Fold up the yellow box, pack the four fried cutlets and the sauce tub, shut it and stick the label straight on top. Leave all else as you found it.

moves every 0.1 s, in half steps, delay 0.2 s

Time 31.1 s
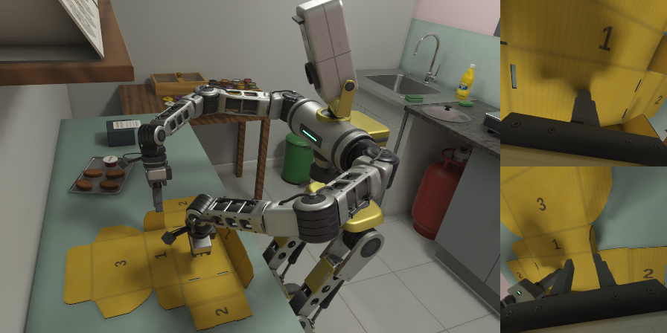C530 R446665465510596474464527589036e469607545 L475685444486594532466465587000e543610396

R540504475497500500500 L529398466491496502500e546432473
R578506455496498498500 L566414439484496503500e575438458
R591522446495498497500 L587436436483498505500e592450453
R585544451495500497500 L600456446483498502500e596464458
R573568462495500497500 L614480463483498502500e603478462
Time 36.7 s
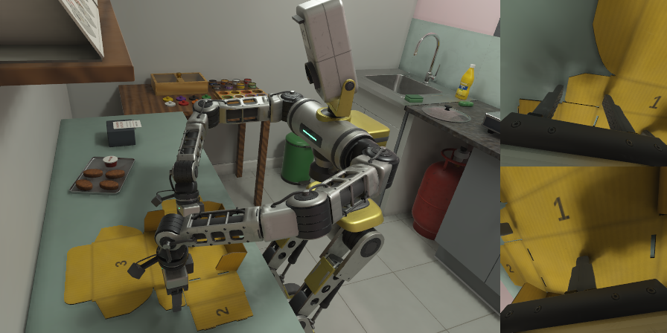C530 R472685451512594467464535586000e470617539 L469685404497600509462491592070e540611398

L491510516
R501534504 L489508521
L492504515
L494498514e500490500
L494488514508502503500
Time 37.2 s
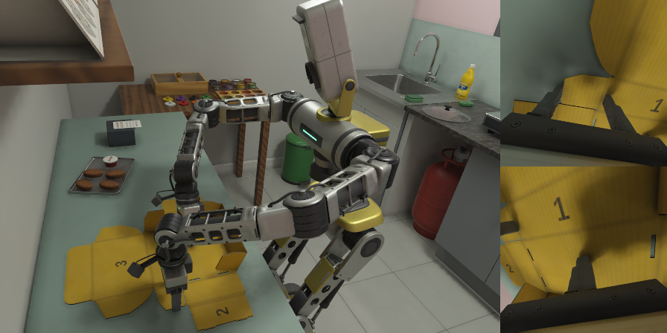C530 R472685451512594467464535587000e470617539 L468685405497600506461493592072e538612400

L492476515511502504500
L490462519515500505500
L487452528521500508500
L484450539524502509500
L482454543525500510500
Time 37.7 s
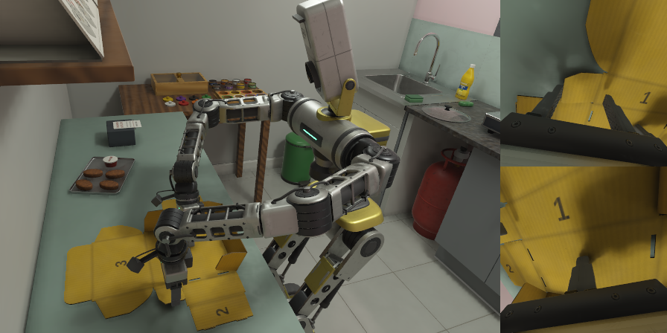C530 R472685451512594467464535587000e470617539 L467679406495599512462487591072e540609398

L489470518525492507500
L501494480527484503500
L510540451523482501500
L512578450517486501500
L503568479511492501500e500534500
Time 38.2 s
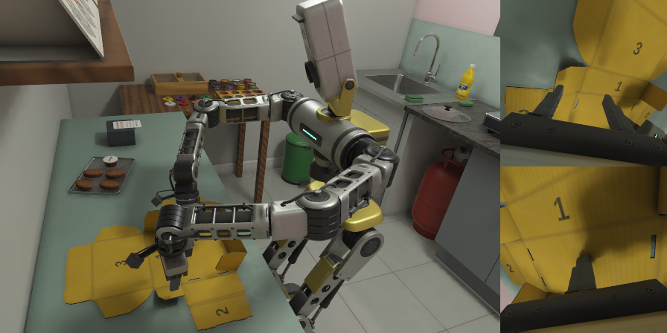C530 R472685451512593467465536586000e470617539 L466671407487594531457467584070e543608395

L491528511
L487492522
L492480518
L490468525501502501500
L485462537503506503500
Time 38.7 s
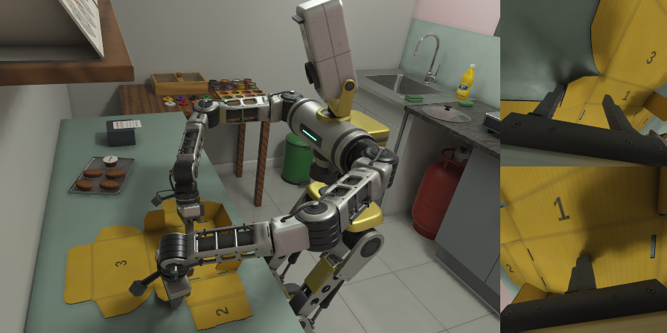C530 R472685451512594467465535587000e470617539 L466680406485592536453461579070e544615395

L487474530
hold
hold
L497504500
L497504500500502500466
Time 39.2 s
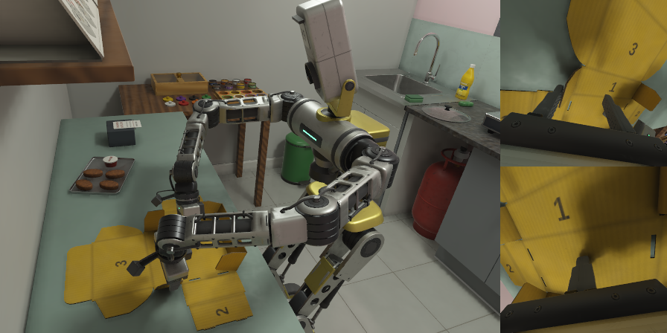C530 R472685451512594467464535587000e470617539 L464673412485591537455460580070e544611395

L496498511501510504500
L493494525501518510500
L486500542501514507500
L480510553
L477524552500502500500
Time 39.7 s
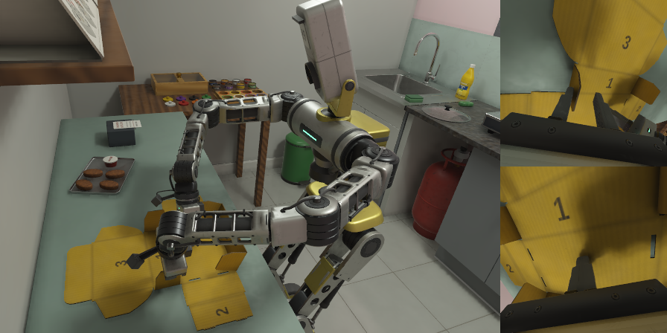C530 R472685451512594467464535587000e470617539 L464672416483591539464458583036e544611395

L479536543
L484542530e482512519
L489542521
L494528508
hold
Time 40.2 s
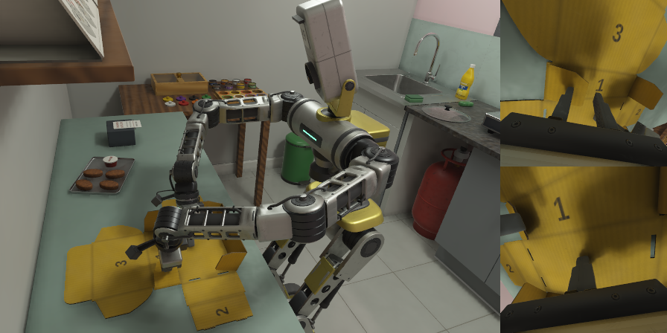C530 R472685451512594467464535587000e470617539 L459679427484591539466458584036e538614400

L502484487496500498500
L507460472490500495500
L514458456482500492500
L516474446475498490500
L498516432454496496500
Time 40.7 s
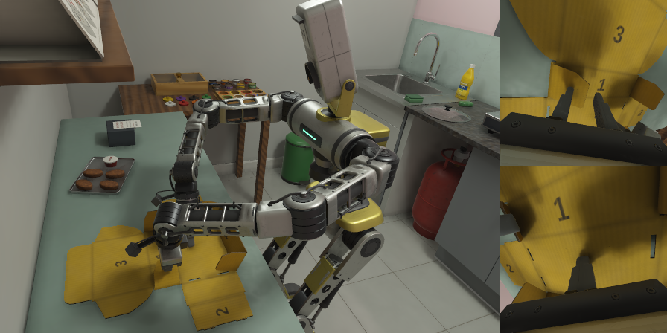C530 R472685451512594467464535587000e470617539 L460675424486593534465463586036e538613400

L478552426435496502500e470480532
L476546452452498503500
L488518481480500502500
L496506496496500501500
hold
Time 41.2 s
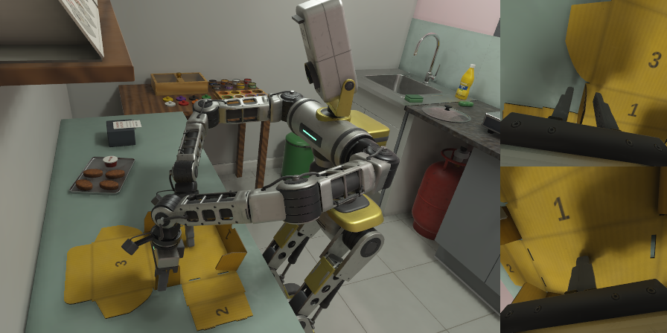C530 R472685451512593467465536586000e470617539 L459680410487599495462500592036e535606404

L497504500
L497504500501500499464
hold
L497504500500500500500
hold
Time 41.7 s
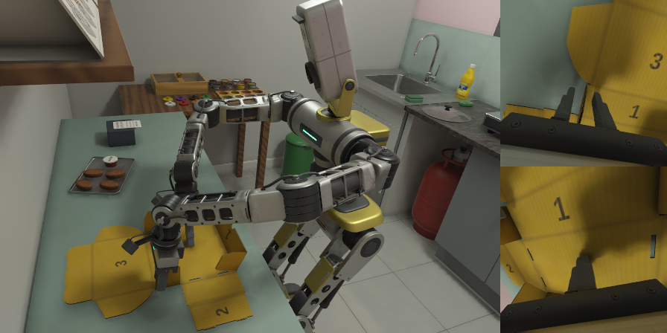C530 R472685451512594467464535587000e470617539 L459680410487599495462500592016e534606404

hold
hold
R498534507 L500500494499500501506
R498534510 L504496496
L509490498497500503500
L514484501497500503500
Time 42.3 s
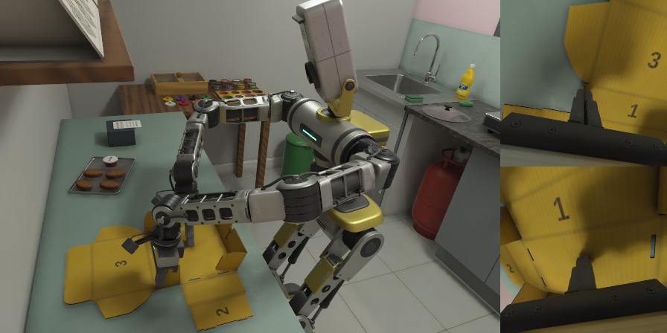C530 R472685451512593467464536586000e470617539 L459680410486599495462499593002e535606404

L521482503497500505500
L527480506497500505500
L529482509497500505500
L532484512497500505500
L533490513497502505500
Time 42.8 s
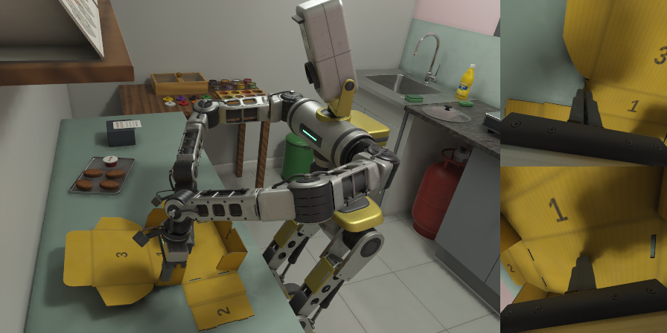C530 R472685451513593466464536586000e470617539 L463677412480598492462499593003e540602399

L535496515497502505500e528478483
L537502515497502505500
L539506516497502505500
L537512515497502503500
L535518515499502501500
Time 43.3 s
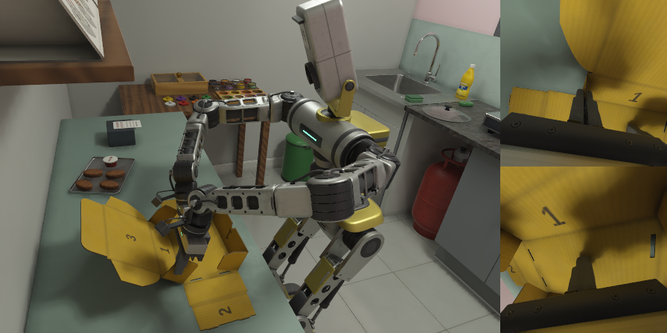C530 R472685451513593466464536586000e470618539 L470673414470595488462499592003e548596394

L532522515497500503500
L530526513497500503500
L529530512499502501500
L525530510499502501500
L517526507
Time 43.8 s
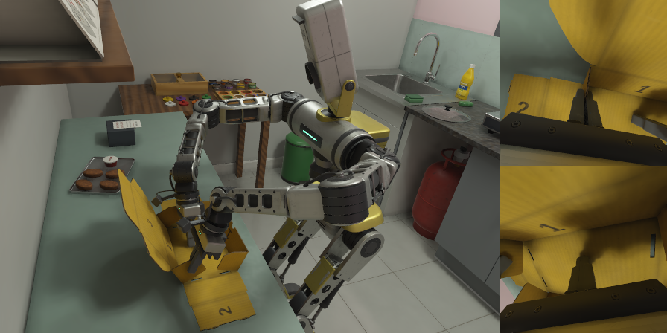C530 R472685451513593466464536586000e470618539 L477675418463592485462500592003e553595391

hold
hold
hold
R500482506506498500540e499478499 L501512501502500496490
R502432506507498505540e497448505 L501512501501500499500
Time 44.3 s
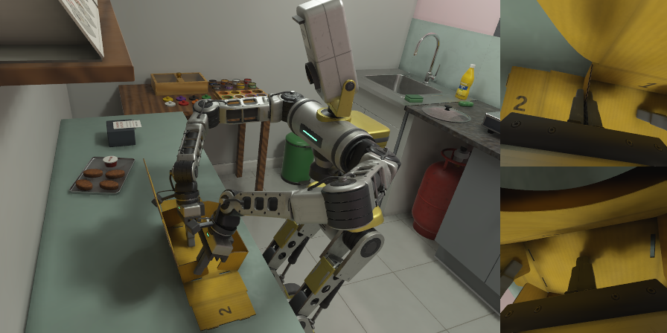C530 R472685451513593466464536586000e470618539 L480677419461591484462500593003e554597390

R504402529507504526526e496414522 L504514499497500505500e500500500
R504398555508510551500 L504518499495500512500
R502420578509512564500 L506520500494500514500
R502442587507512568500 L506522500494500514500
R499470595504510571500 L504520502497500508500
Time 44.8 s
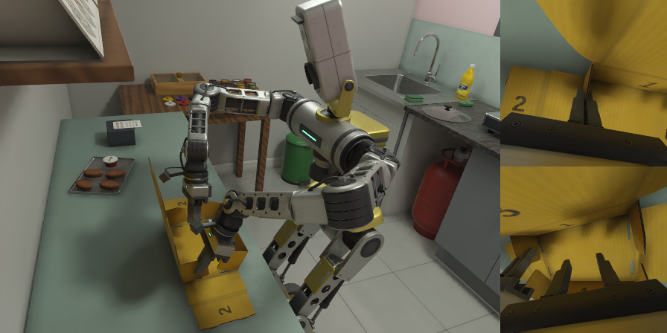C530 R473668457494595471460525588044e469601544 L481678419456588482463500593002e555597389

R500492594500508569500 L503516500
R499502559499504544500
R499502520
hold
R499502499501500501500
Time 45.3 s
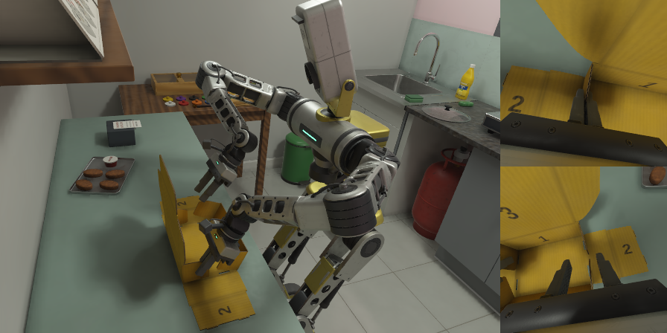C530 R473660479441576474460501592044e472588550 L481679419448583479462500593002e556599388

hold
hold
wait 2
R500500500
hold
hold
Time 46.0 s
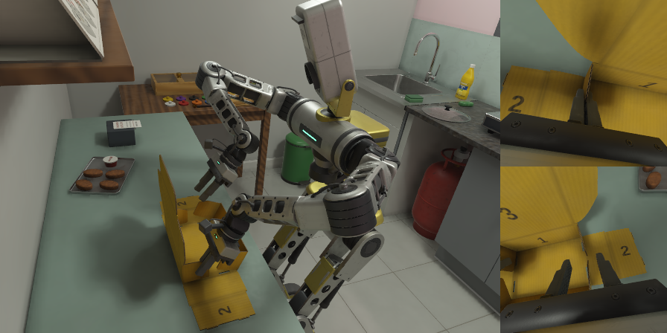C530 R473660480439575474460500592044e472588549 L481679419449583479462500593002e556599388

R499502499
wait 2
R497548500e495522483
R496592501e487552474
R493600498e486562475
R490582495e491552478
R485554492
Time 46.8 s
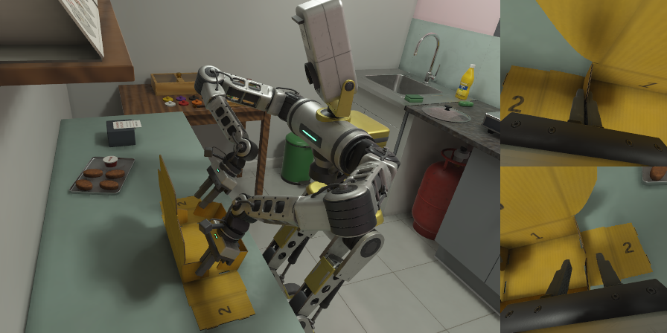C530 R473669480439575474460499592044e471594546 L481679419448583479462500593002e556599388

R478530487
R471512486
R470508484
R464510484
R468512485
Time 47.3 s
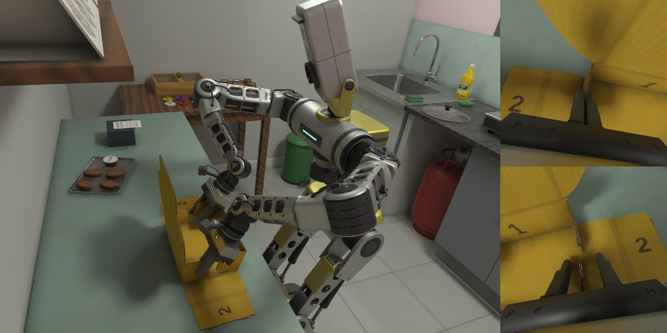C530 R468681478440575474460500592044e469602544 L481679419448583479462500593002e556599388

hold
R499510499
hold
hold
R500508500500502500460
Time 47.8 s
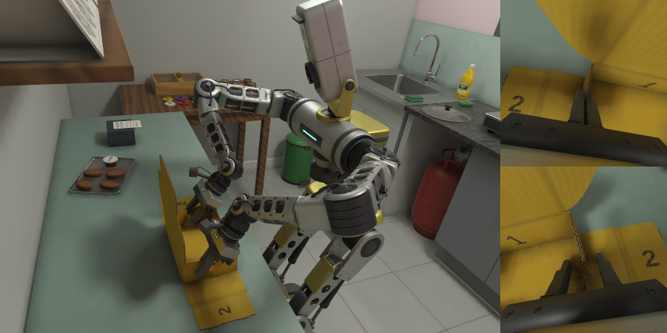C530 R463682475440576474460500592044e469602544 L481679419448583479462500593002e556599388

R500508500500502500460
R499508499500500503460
hold
hold
hold
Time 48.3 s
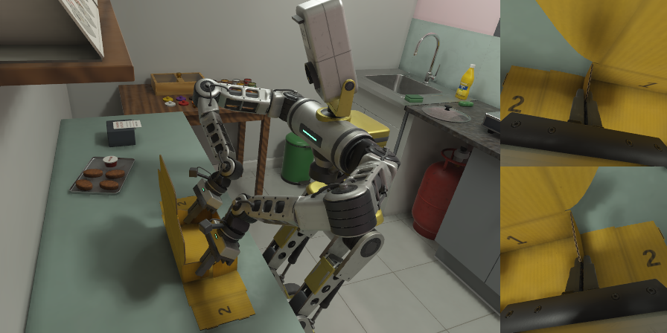C530 R463682475441576474460500592003e469602544 L481679419448583479462500593002e556599388

hold
hold
L499502499500500500500
hold
hold
hold
L497502500500500500534
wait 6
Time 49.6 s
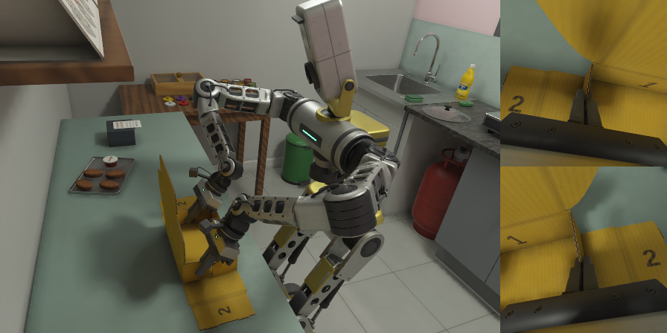C530 R463682475440576474460500592003e469602544 L481679419448583479463500593002e556599388

hold
L500502500
L503508500502500496500
L514494504
L535454512
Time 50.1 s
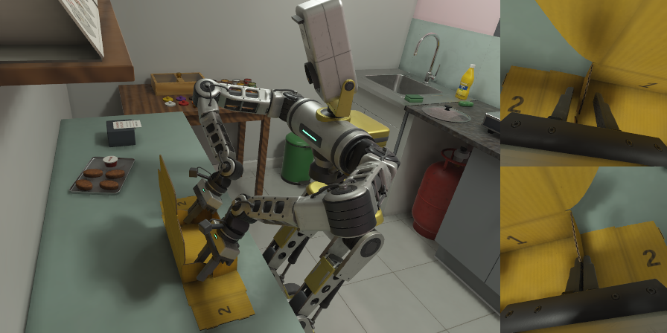C530 R463682475441576474460500592003e469602544 L481679419448583479463500593036e556599388

L546424504506500495500
L544426471521500481500
L536440441534500469500
L529446424545502466500e578510476
R497502503 L524460412543502470500
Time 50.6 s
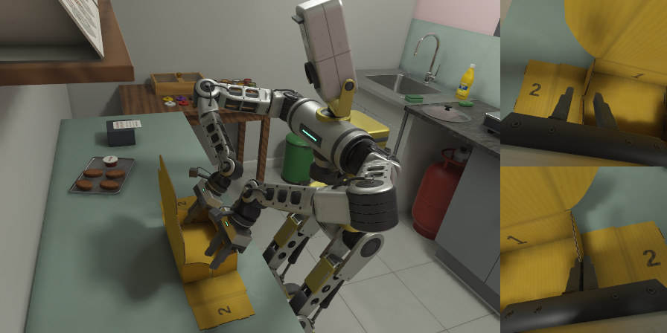C530 R463682475441576474460500592003e469602544 L490667418455588485462497593036e567593385

R499484501 L516496392534504481500
R499466501 L509524380522504491500
R500454500 L506534374516504497500
R500460500 L504528393513502499500
R500478500 L502516442e492510499
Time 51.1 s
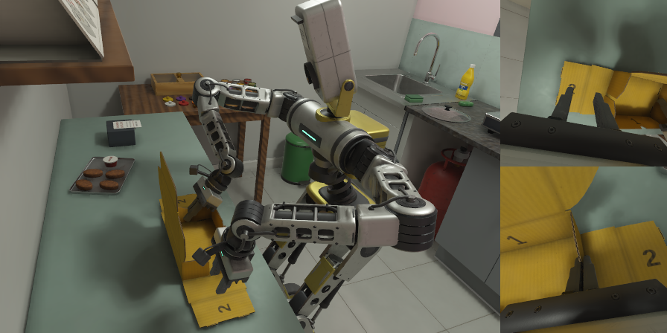C530 R463679475440575474460500592003e469600545 L496662392474595517461474589036e581599380

L500506484e496496501
hold
hold
hold
hold
